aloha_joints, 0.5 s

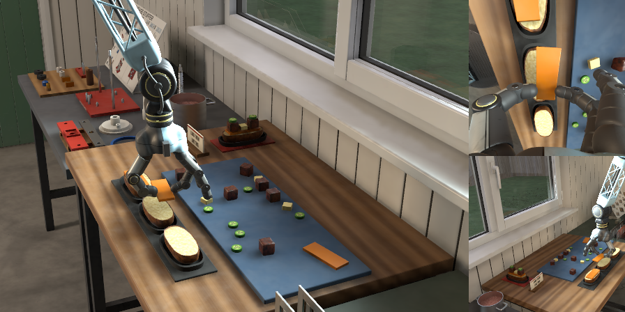R joints -10 43 -13 114 22 24 -8, 659 -4 75, 2 -1 -100, 98 -20 2, 30, tips 0 -29 158, 30 95 176, 0 24 160, -30 94 176. Torso joints 574. Base. Camera 126 -1288 800, 44 79 -42, 87 -49 0
[-0.182, 0.749, -0.230, 1.991, 0.379, 0.418, -0.135, 0.19, 0.000, -0.029, 0.158, 0.030, 0.095, 0.176, 0.000, 0.024, 0.160, -0.030, 0.094, 0.176, 0.574, 0.000, 0.000, 0.000]

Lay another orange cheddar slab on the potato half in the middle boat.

[-0.110, 0.750, -0.177, 2.035, 0.342, 0.365, -0.259, 0.10, 0.000, -0.025, 0.157, 0.030, 0.095, 0.176, 0.000, 0.018, 0.158, -0.030, 0.095, 0.176, 0.574, 0.000, 0.000, 0.000]
